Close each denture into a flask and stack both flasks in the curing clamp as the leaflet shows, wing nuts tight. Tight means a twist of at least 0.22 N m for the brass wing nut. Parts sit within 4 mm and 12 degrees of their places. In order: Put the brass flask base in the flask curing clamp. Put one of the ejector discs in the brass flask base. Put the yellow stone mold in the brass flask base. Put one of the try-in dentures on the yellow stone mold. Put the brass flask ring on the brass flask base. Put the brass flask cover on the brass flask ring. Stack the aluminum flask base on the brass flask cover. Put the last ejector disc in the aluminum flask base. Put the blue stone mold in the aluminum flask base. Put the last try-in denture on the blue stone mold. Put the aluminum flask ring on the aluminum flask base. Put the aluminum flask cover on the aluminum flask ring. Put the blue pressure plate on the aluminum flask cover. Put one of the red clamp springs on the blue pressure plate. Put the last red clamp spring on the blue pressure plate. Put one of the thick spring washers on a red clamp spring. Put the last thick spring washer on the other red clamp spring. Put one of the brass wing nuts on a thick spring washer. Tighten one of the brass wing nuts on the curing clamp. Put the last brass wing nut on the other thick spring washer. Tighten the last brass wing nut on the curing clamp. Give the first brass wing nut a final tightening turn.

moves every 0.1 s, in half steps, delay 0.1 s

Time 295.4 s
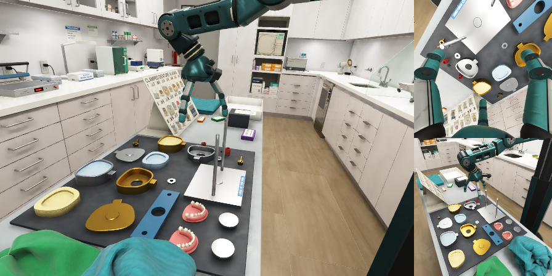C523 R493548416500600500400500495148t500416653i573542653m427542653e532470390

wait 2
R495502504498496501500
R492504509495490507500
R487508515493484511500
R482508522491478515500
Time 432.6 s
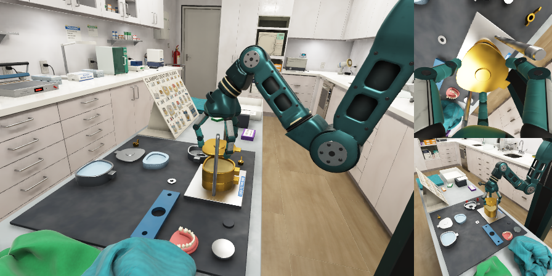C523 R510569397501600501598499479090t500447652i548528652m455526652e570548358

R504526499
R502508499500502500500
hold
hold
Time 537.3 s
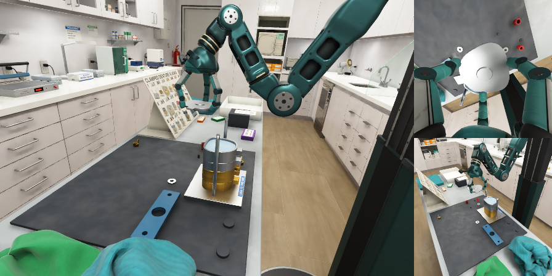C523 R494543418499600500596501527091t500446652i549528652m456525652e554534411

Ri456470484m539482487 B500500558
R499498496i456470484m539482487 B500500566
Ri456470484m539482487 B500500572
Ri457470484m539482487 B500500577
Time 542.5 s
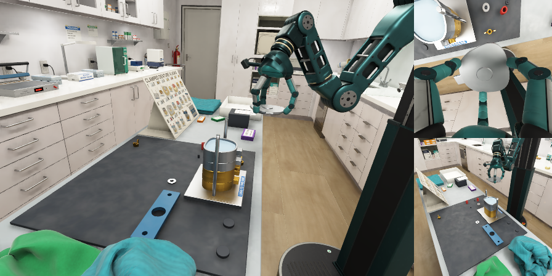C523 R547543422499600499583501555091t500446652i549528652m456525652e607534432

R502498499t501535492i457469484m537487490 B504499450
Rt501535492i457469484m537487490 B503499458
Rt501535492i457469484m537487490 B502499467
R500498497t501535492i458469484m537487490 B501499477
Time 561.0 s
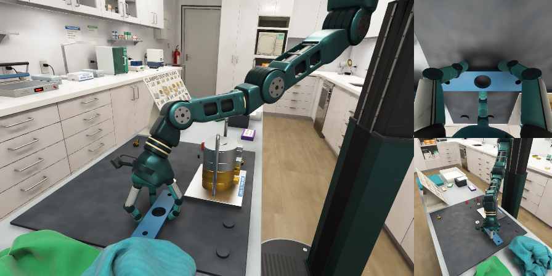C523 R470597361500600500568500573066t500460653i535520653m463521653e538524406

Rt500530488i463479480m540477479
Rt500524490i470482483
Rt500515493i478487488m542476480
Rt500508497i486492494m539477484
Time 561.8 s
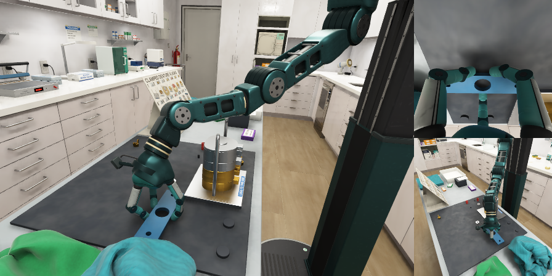C523 R471597361500600500568500573047t500475648i520512647m458524653e538524406

Ri496498499m527484492
Rt500498500i497498499m526485493
R500492500i497498499e500490500
R500476500t500502500i495497498m528484492e500476500
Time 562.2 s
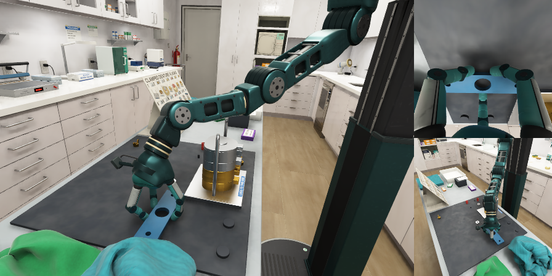C523 R471597361500600500568500574050t500473648i521512648m458524653e538524406

R500458500t500505499i491495496m531482490e500462500
R500442500t500507497i489494494m533481488e500456500
R500430500t500506498i490494495m532482489e504460502
R501438502t500504498i492496496m530483490e501462502
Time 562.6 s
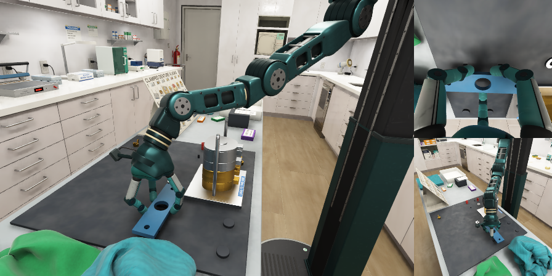C523 R470590361500600500568500573050t500472649i521512648m459524653e539518406

R501448502t500503499i493496497e500458500
R501456502m529483491e499454498
R500454500t500503499i494496497e499454498
R500452500e499454498
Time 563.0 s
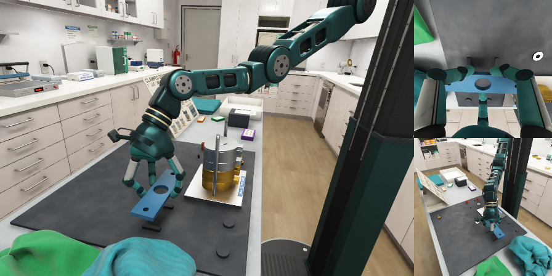C523 R470580361500600500568500573050t500472649i521512648m459524653e539510406

R503458500m528484491e497452500
R503472500e496456498
Rt500503499e495476497
hold
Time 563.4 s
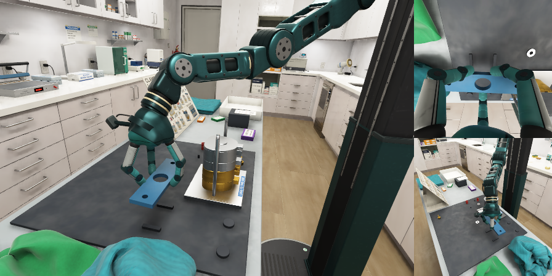C523 R470572361500600500568500573050t500472649i521512648m459524653e539500406

hold
hold
hold
R504488505499500498500i494497497
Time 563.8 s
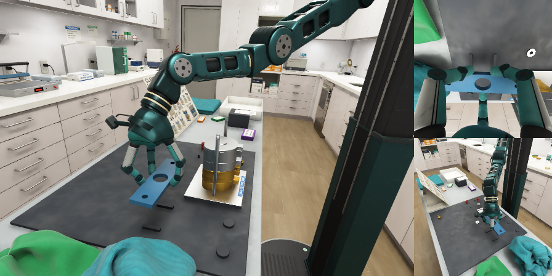C523 R470573361500600500568500573050t500472649i521512648m459524653e538500406

R507482512500498497500
R514472524502498496500
R524462537501500494500
R535450548
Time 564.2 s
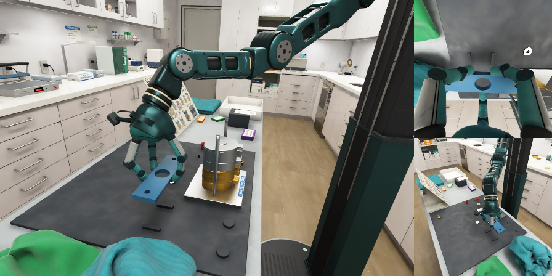C523 R472570363501600500567499574050t500472649i521512648m459524653e540504408

R546442558
R555436566
R558434571500504497500
R565438573499504496500
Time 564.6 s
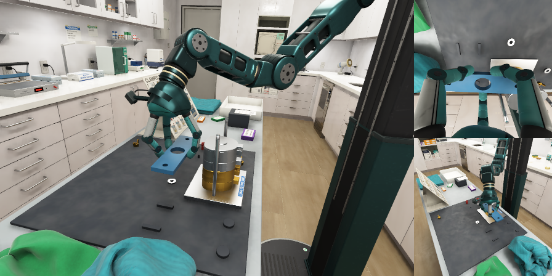C523 R480559374502600500568499574050t500472649i521512648m459524653e548518416

R568444574499504496500
R570454570499502493500
R571464564499500493500
R565480553501496494500
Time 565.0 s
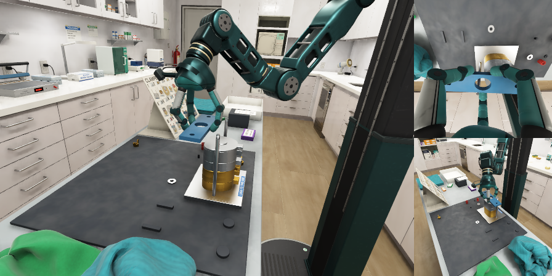C523 R494548389503600499569499572050t500472649i521512648m459524653e555526423

R555494544
R539506528500494497500
R522512516502494499500
R511508507
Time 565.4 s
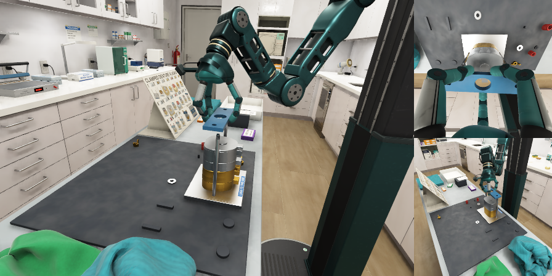C523 R505546398505600499567498574050t500472649i521512648m459524653e562531429

hold
hold
R502496499
R503498498497498500500
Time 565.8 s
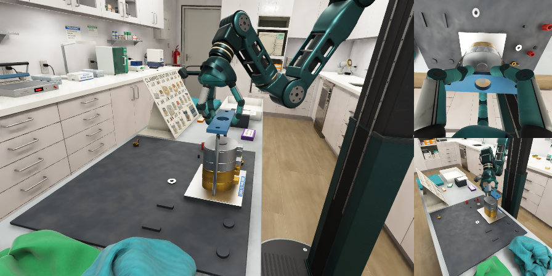C523 R506548399505600499566497575050t500472649i521512648m459524653e563532429

R505500496496498501500
R503502498497498502500
R503504500
R503506500
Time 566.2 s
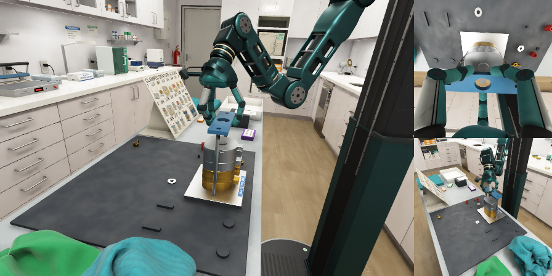C523 R507549398504600498565500576050t500472649i521512648m459524653e564533430

R503508500499500498500
R500508500
R500508500
R501508502i493496497m529483491
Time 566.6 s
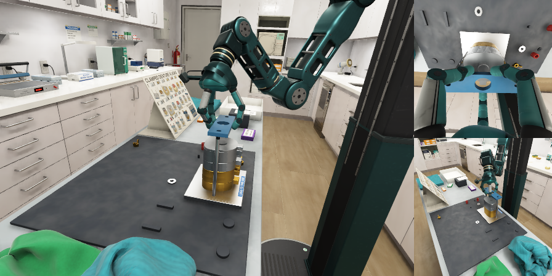C523 R507551398504600497565500576050t500472649i521512648m459524653e565534430

R503506500
R503506500
R502506499
R500508500
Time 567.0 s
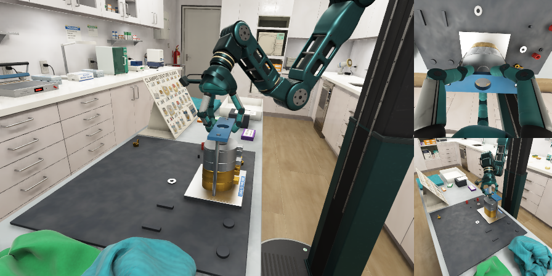C523 R507554398504600497565500576050t500472649i521512648m459524653e567535431

R501508502m528484491
R503508500
R502508499
R502508499m529483491
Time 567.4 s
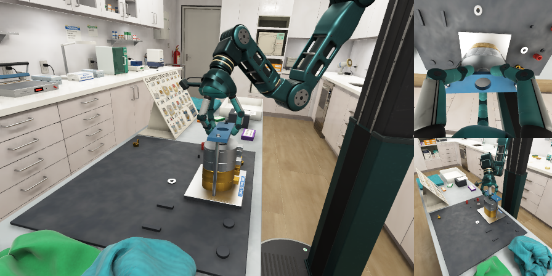C523 R507556398504600497565500576050t500472649i522513649m459524653e568535431

R501506502
R501506502
R503508500
R503506500
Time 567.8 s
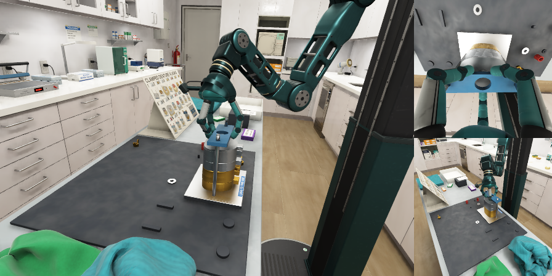C523 R507558398504600497565500576050t500472649i522513649m459524653e569536431

R500506500
R500506500
R503508500
R503506500
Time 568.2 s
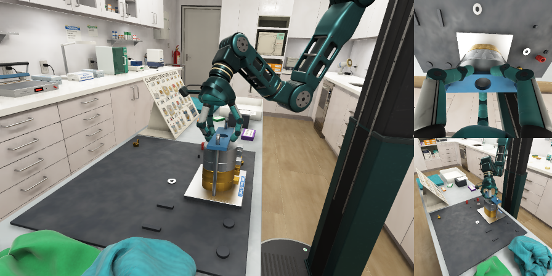C523 R507560398504600497565500576050t500472649i522513649m459524653e570536432

R501506502
R501508502
R503508500
R502510499
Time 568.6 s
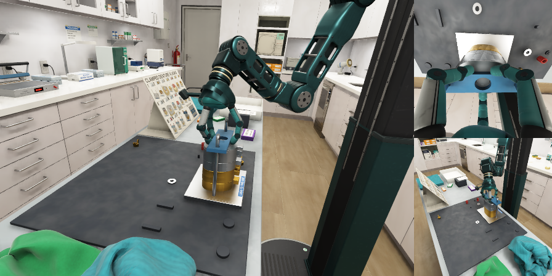C523 R507562398504600497565500576050t500472649i522513649m459524653e571537432

R500496500m528484491
hold
hold
hold
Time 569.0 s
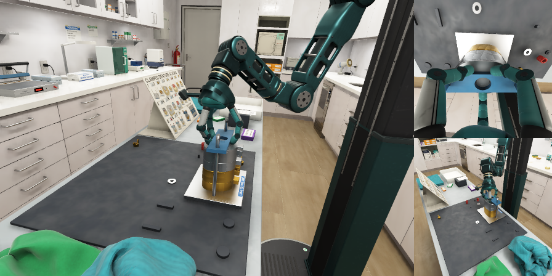C523 R507562398505600497565499576050t500472649i522513649m459524653e570536432

hold
hold
hold
R502500499i493496497
Rt500498500i499499499m522487494
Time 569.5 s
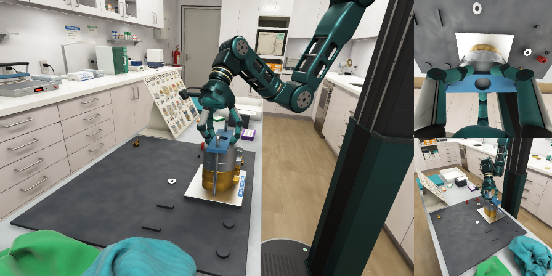C523 R507562398504600497565499576050t500472649i522513649m459524653e571536432

Rt500487503i511507503m509495499
Rt500479503i521512504m498501500
Rt500480503i522512504m496502500
Rt500485501i521512502m495503500
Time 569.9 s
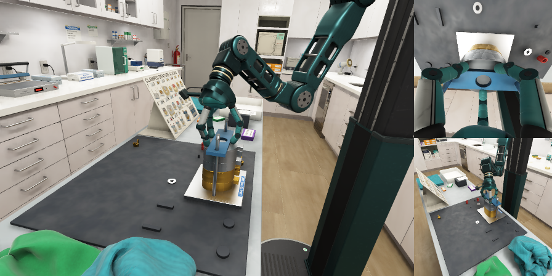C523 R507562398504600497565500576068t500456652i532518651m459524653e570536432

Rt500495500i517510501
Ri514508500m499501500
R500504503500500500500t500502500i504502500
Rt500501500i496498500
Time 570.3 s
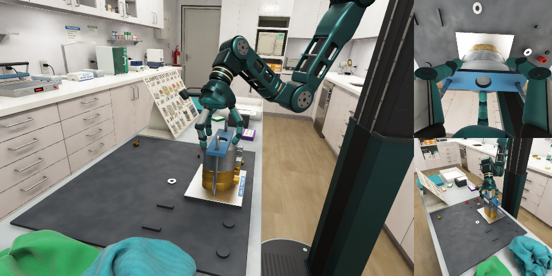C523 R507562398504600497565499576092t500448652i551529652m455526653e571536432

Ri494496500
Ri495497500
hold
R498498501
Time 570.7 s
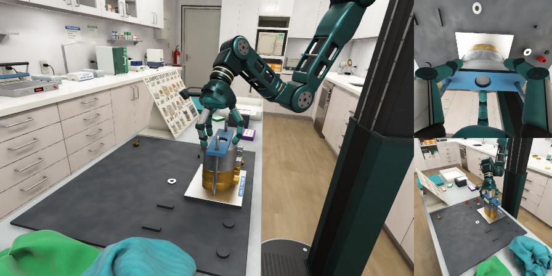C523 R507562398504600497565500576087t500449652i545526652m455526653e571537432

R500488503
R499476506501502502500t500502500i498499500m502499500
R504468518503506500500t500508500i493496500m507496500
R508464529503510500500t500512500i490494500m510494500
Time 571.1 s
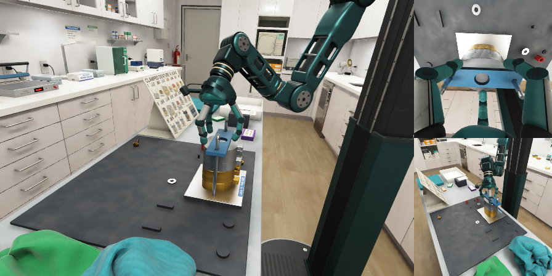C523 R507559399503600498566500575085t500450652i544526652m456525653e570536432

R514468547503514500500t500512500i490494500m510494500
R521476565503516500500t500512500i490494500m511494500
R527488583500516497500t500512500i490494500m511494500
R530498593498516494500t500512500i490494500m511494500
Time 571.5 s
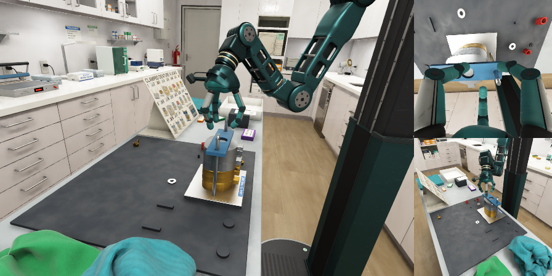C523 R510553410503600499573499568057t500465653i533519652m468519653e571537434

R528510595498516494500t500505500i490494500m510495500
R526522589500516497500t500505500i496497500m505497500
R524540583503520498500t500503500i496498500m504498500
R522552580504524499500t500507498i494497497m507496497
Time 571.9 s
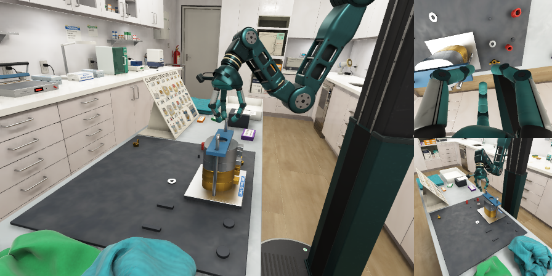C523 R516556429505600497581498559036t500474653i523513653m478513653e577540442

R521564572506528501500t500501500i498499500m501499500
R519570566504532502500
R517574558505534503500
R514574547504534505500
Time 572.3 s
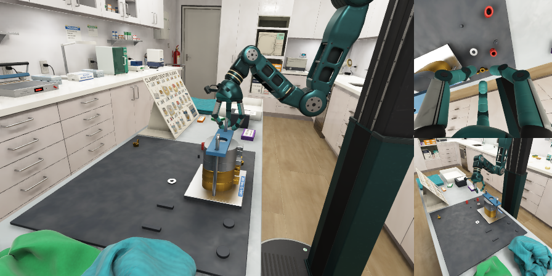C523 R520569444504600498592497540031t500476652i521512652m480512652e590543445

R511566530504530505500
R506554518504526505500
R505538509502518506500
R501524504501512504500
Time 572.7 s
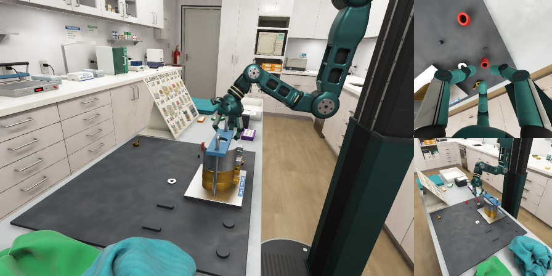C523 R522582450501600500598499520032t500476652i521512653m479512653e600544444

R500512503
hold
hold
hold
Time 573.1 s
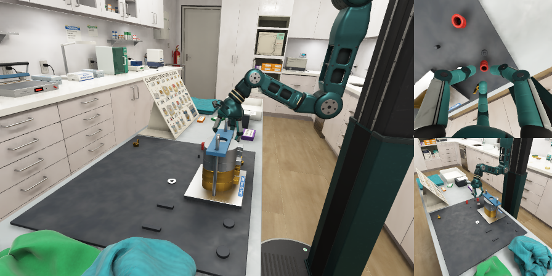C523 R522585451500600500599500517032t500476652i521512653m479512653e603544443

R502510499
R503520500
R503530500
R501534502500502500500
R501532502
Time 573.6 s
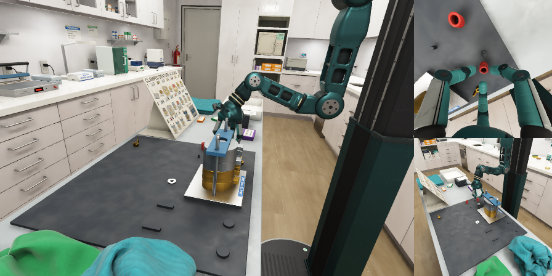C523 R523588451500600500599500517032t500476652i521512653m479512653e604544443

R501526502t500503500i497499500m503498500
R500518500t500505500i496497500m505497500
R500512500t500505500
Rt500505500i495497500m505497500
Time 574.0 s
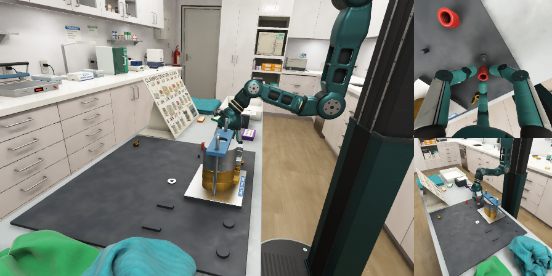C523 R523594451500600500599500516027t500478653i519511653m481511653e605544443

Rt500505500i495497500m505497500
Rt500505500m505497500
Rt500505500i499500500m501499499
Rt500511494i485491491m516491490
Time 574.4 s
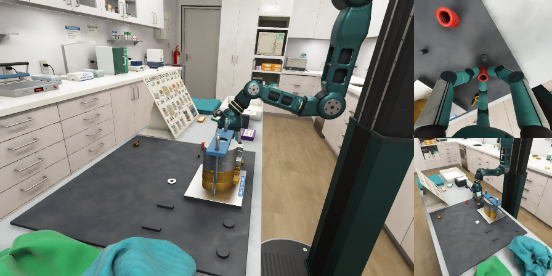C523 R523595451500600500599500516017t500483653i515509653m485508654e605544443

Rt500522486i471483478m530483477
Rt500530478i462478466m538478465
Ri464479468m537479467
Rt500530480i465480470m536479469
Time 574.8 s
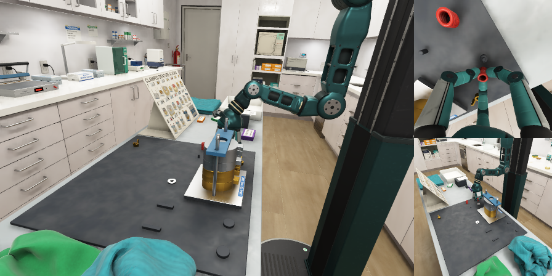C523 R523595451500600500599500516013t500485652i513508651m488507652e605544443

hold
R502498499
R500486497500496500500
R501468494500492500500
R502442483500486500500
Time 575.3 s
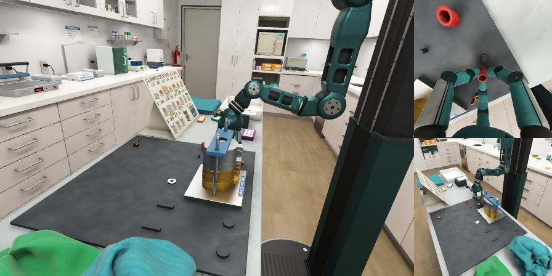C523 R523594451500600500599500517013t500485652i513507651m488507651e605544443

R505422471500482500500
R509410457500478500500
R511408446500476500500
R510410439500474500500
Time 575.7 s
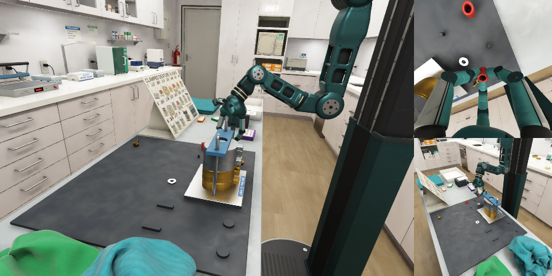C523 R524579445499600500596501529013t500485652i513507651m488507651e603544443

R508412433497474500500
R507416428497476500500
R504420424497476500500
R498430423497476500500
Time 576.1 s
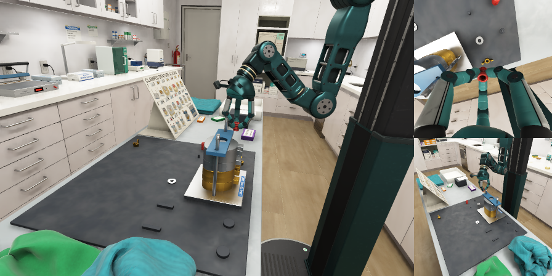C523 R526561432498600500589502546013t500485652i513507651m488507651e595543443

R489440422497478500500
R481452414499478498500
R471460408500478497500
R465468403502480499500
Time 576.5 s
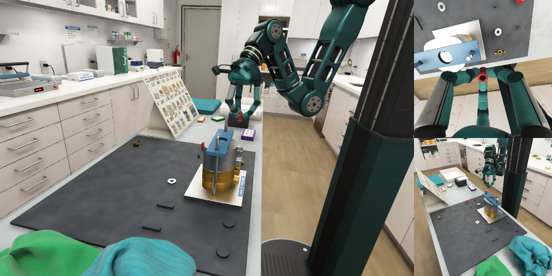C523 R525548415498600499580502560013t500485652i513507651m488507651e581541437

R461474401500480500500
R458480401500480500500m535479470
R459484405500480500500
R463490420498482501500
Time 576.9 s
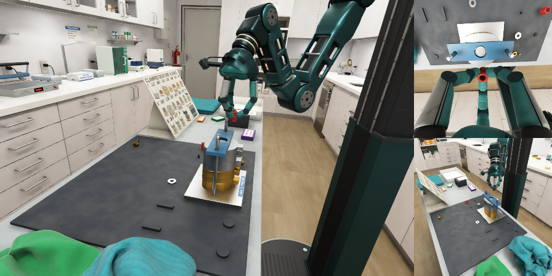C523 R517542395499600500570500571013t500485652i513507651m488507651e568534426

R471498437497484500500
R479504460497488500500
R490508480500490500500
R495506494
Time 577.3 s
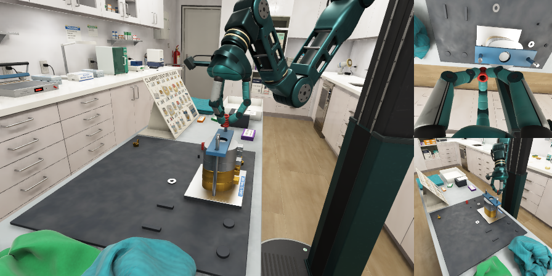C523 R510541381500600500562500579013t500485652i513507651m488507651e562529419

R499502498498498501500
Rt500530479i466479471m534479470
hold
hold
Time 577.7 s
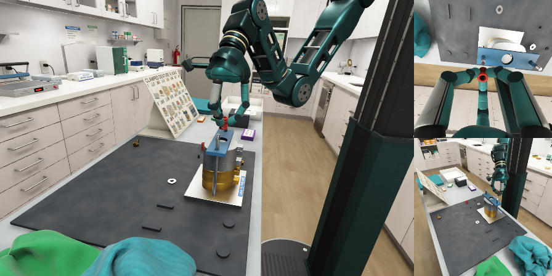C523 R510542380500600500560500580013t500485652i513507651m488507651e562529419

R498500501i466479471m534479470
R494502502i466479471m534479470
R491504502i466479471m534479470
R490504500i466479470m534479470
